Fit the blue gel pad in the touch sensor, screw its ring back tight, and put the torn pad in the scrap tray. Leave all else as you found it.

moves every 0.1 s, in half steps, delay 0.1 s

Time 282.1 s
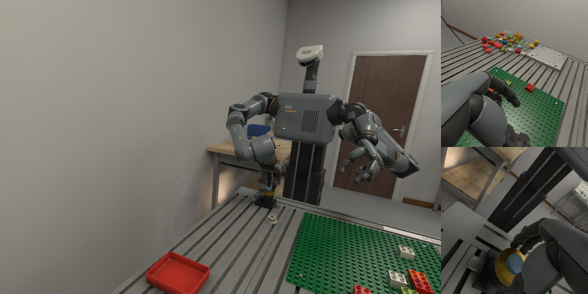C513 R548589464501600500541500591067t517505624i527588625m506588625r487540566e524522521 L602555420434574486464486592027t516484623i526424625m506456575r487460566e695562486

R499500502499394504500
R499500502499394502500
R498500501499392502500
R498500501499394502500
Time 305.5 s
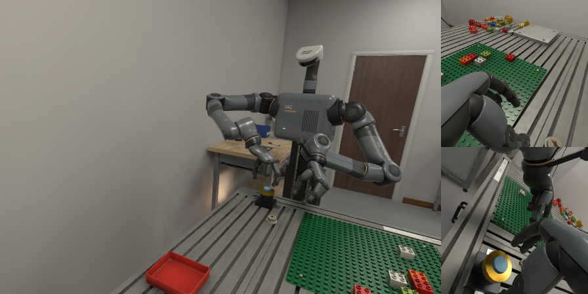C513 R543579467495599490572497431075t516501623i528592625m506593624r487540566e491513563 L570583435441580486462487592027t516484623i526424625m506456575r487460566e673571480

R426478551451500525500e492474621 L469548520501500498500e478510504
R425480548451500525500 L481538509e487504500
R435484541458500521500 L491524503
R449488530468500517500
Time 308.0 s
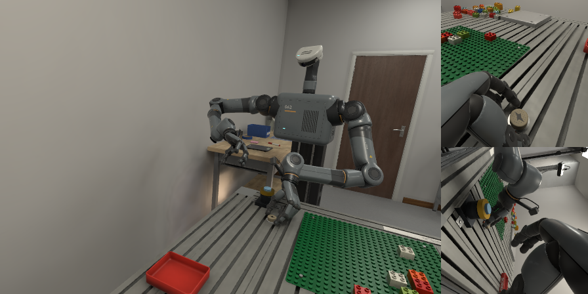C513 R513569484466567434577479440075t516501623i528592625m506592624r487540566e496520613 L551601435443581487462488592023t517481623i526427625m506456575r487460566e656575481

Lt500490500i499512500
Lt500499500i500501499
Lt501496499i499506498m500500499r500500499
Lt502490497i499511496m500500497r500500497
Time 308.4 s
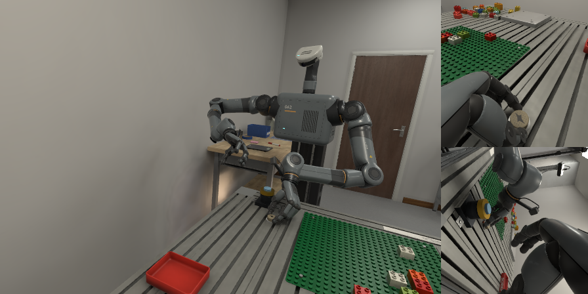C513 R513569484466567434577479440075t516501623i528592625m506592624r487540566e496520613 L551601435443581487462488592013t516475624i525434626m506456575r487460566e656575480

Lt502486496i499515495
L500490500m500500497r500500497
L500474500t502485496i499516495m500500497r500500497e499492489
L500456500m500500497r500500497
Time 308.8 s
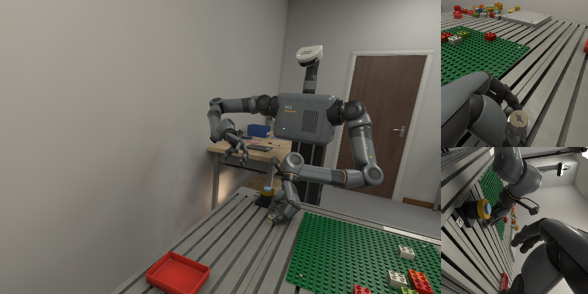C513 R513569484466567434577479440075t516501623i528592625m506592624r487540566e496520613 L551601435443581487462488592012t516474623i525435625m506456572r487460563e656574480

L500442500m500500497r500500497
L498430499i499515495m500500497r500500497
R500500500 L498426499e482488482
L500426500m500500497r500499498e481486480
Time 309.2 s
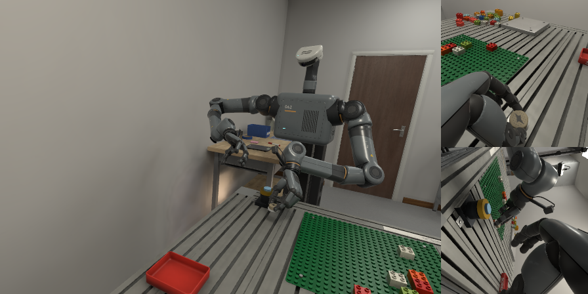C513 R513569484466567434577479440075t516501623i528592625m506592624r487540566e496520613 L551589435443581487462488592012t515474623i525436625m506456568r487460559e655573478

L500432500e481486482
L500442500
L500454500t504485496m500499498r500499499
L499472502
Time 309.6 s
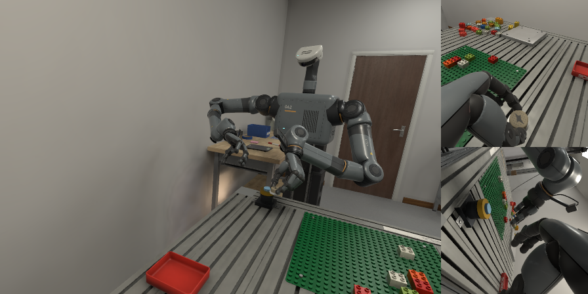C513 R513569484466567434577479440075t516501623i528592625m506592624r487540566e496520613 L551574435443581487462488592012t515474623i525436625m506456565r487459558e651570474

hold
L500498500
hold
hold
B500500498
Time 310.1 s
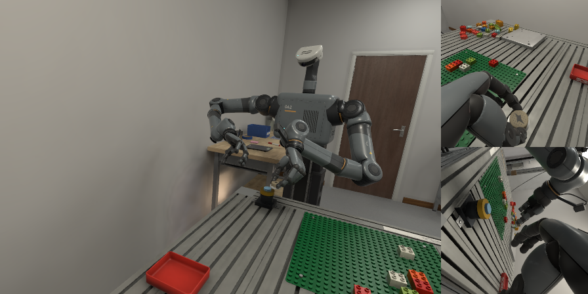C513 R513569484466567434577479440075t516501623i528592625m506592624r487540566e496520613 L551570435443581487462488592012t516474623i525436625m506455563r487458557e649569473

B500500490
B501500477
B502500464
R497500503 L497500503 B502500453
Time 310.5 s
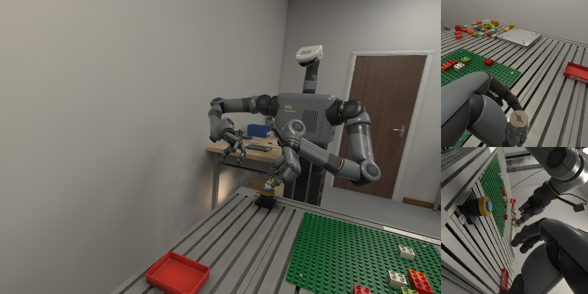C513 R510569488463567435574480436075t516501623i528592625m506592624r487540566e497520616 L546570437442581489466488593012t516474623i525436625m506455563r487458557e646569472

L495500503 B502500444
R499500504 B503500437
B504500431
B504500426
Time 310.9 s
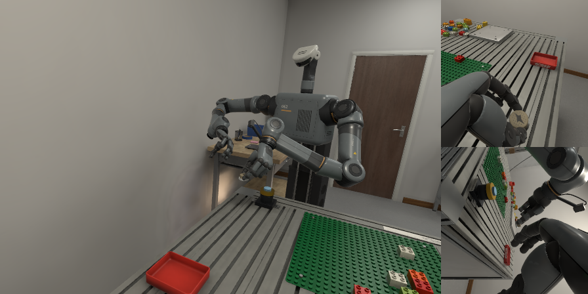C513 R496569508453567443562479424075t516501623i528592625m506592624r487540566e506520635 L523570452441581500482488598012t516474623i525436625m506455563r487458557e630569468

R500500500 B504500422
L499498502 B504500421
B504500422
B504500425
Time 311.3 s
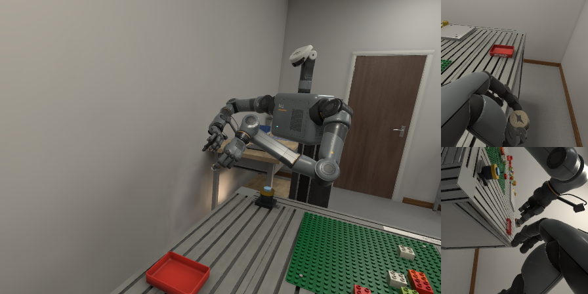C513 R485569537441567455543479412075t516501623i528592625m506592624r487540566e523521658 L497570476443581513505488599012t516474623i525436625m506455563r487458557e606569468

B504500431
B504500437
B504500445
L501500498 B503500454
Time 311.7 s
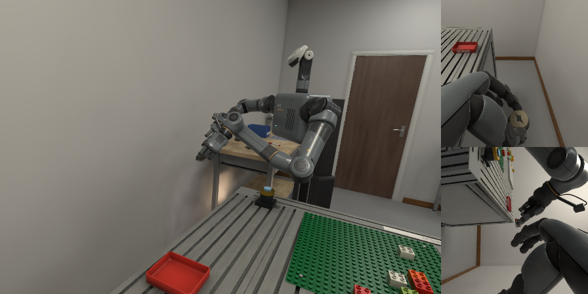C513 R481569564433567468524479405075t516501623i528592625m506592624r487540566e544521675 L480570502447581524526488596012t516474623i525436625m506455563r487458557e584569472

R501500498 B502500465
L503500497 B502500477
B501500489
R499500496 L502500494
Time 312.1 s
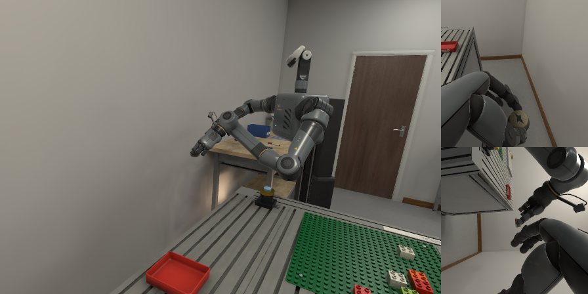C513 R480569578430567475515479403075t516501623i528592625m506592624r487540566e556521683 L474570516449581529535488593012t516474623i525436625m506455563r487458557e572569476

hold
R501498498
hold
hold
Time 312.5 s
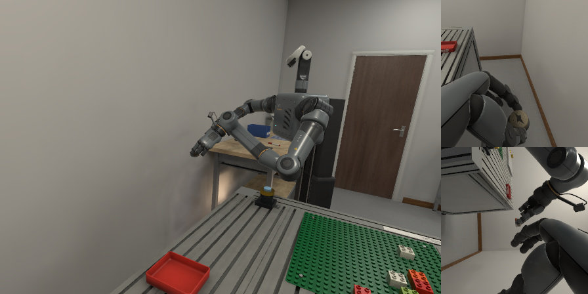C513 R480569577430567475515479403075t516501623i528592625m506592624r487540566e556520682 L474570515449581530535488593012t516474623i525436625m506455563r487458557e572569476

L501500496
L505502478500498500500
L507504458500496500500
L512506435500492500500
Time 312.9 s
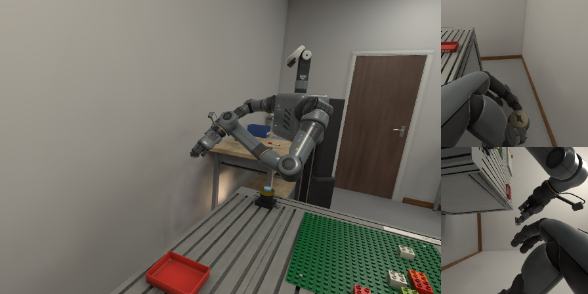C513 R480569577430567475515479403075t516501623i528592625m506592624r487540566e556520682 L475571512449581529534488593012t516474623i525436625m506455563r487458557e573569475

L513506416500490500500e540498464
L515508404500490500500e546494460
L517510396500488500500e549494463
L518510395500488500500e548494467
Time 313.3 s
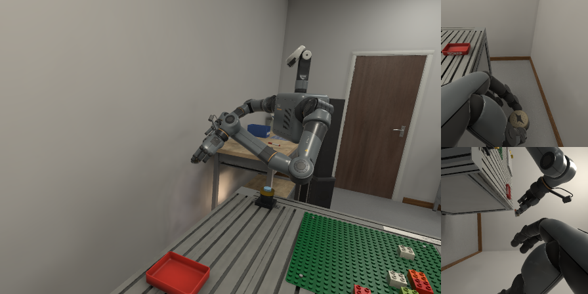C513 R480569577430567475515479403075t516501623i528592625m506592624r487540566e556520682 L478573489447581525526488596012t516474623i525436625m506455563r487458557e584569466

L518510395500488500500e547492468
L516510394499486502500e544490472
L516510394498488501500e541490475
L518510393498488499500e539490476
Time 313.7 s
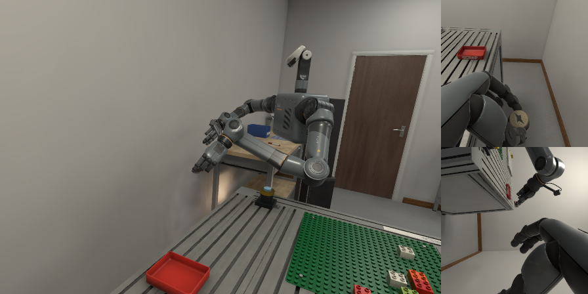C513 R480569577430567475515479403075t516501623i528592625m506592624r487540566e556520682 L481575469445581520518488598012t516474623i525436625m506455563r487458557e592567461

L518512395500488500500e534488479
L516510394500488500500e531486482
L516510394500486500500e524486484
L518510395500486500500e521488486
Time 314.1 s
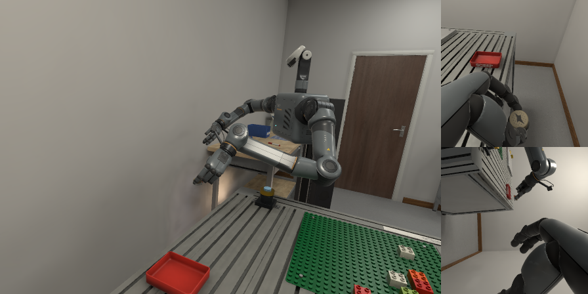C513 R480569577430567475515479403075t516501623i528592625m506592624r487540566e556520682 L485578442443581515508487599012t516474623i525436625m506455563r487458557e601564455

L518510395498488499500e517488486
L518510393498488499500e513486485
L518510395499488502500e509486486
L516510394499488502500e502486488
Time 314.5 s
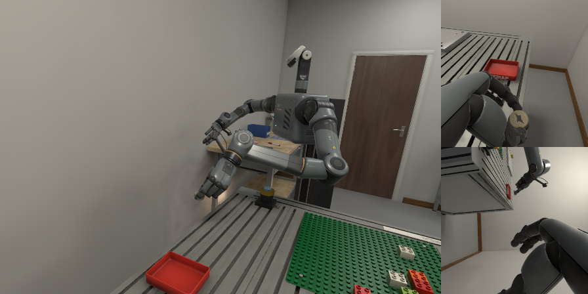C513 R480569577430567475515479403075t516501623i528592625m506592624r487540566e556520682 L489580418442581509499488599012t516474623i525436625m506455563r487458557e604561452

L515510396500488500500e495484488
L516508394500486500500e491482487
L517508396498486499500
L516510394498488499500
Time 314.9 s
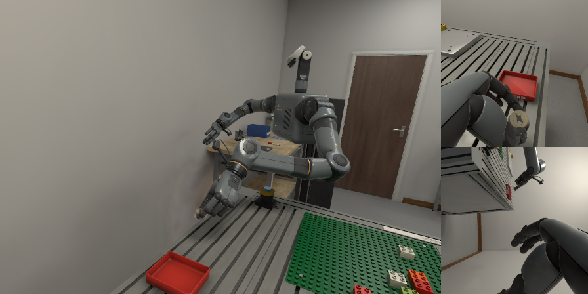C513 R480569577430567475515479403075t516501623i528592625m506592624r487540566e556520682 L493582394441581504489487599012t516474623i525436625m506455563r487458557e602557449

L513510397499488502500t505485496r500499500
L506512406499488502500
L497516420498490499500
L481518452498492499500
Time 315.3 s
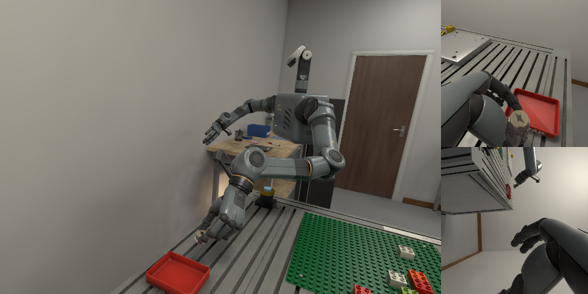C513 R480569577430567475515479403075t516501623i528592625m506592624r487540566e556520682 L494585375441581500483487598012t517474623i525436625m506455563r486457557e596554448

L469516484
L477510499
Lt502484496
hold
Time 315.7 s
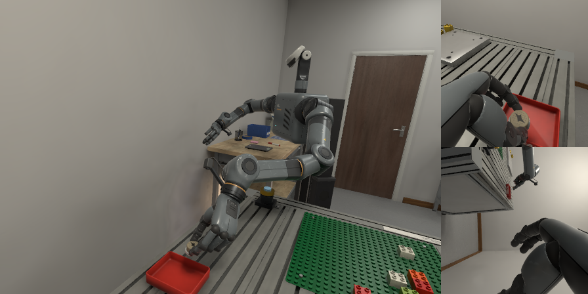C513 R480569577430567475515479403075t516501623i528592625m506592624r487540566e556520682 L489588371441581498480488597012t517474623i525436625m506455563r486457557e587552449

hold
hold
hold
L498500501
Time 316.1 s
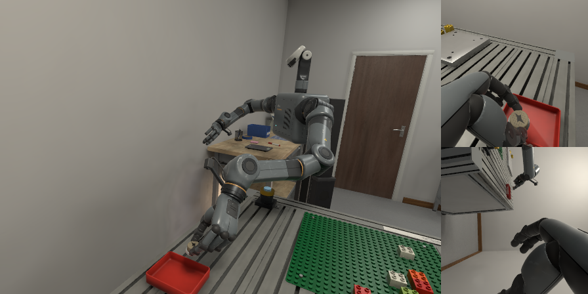C513 R480569577430567475515479403075t516501623i528592625m506592624r487540566e556520682 L490588371441581498480488597012t517474623i525436625m506455563r486457557e587552449

L497500503
hold
L500500500
hold
hold
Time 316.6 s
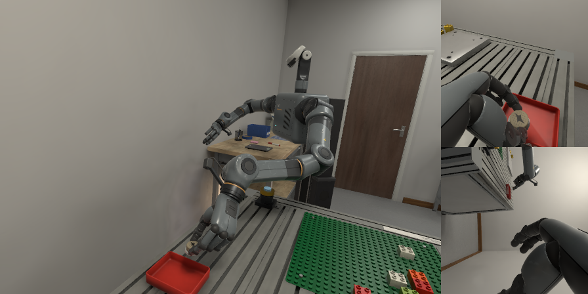C513 R480569577430567475515479403075t516501623i528592625m506592624r487540566e556520682 L489588371441581498480488597012t517474623i525436625m506455563r486457557e587552449

L483506495
L464510489
L454514486502500501500
L454520486
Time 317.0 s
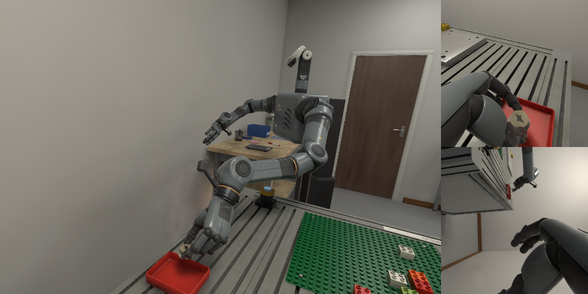C513 R480569577430567475515479403075t516501623i528592625m506592624r487540566e556520682 L483590369441581499480487597012t517474623i525436625m506455563r486457557e577549451

L469522491
L487524496
L499528498
L500528500
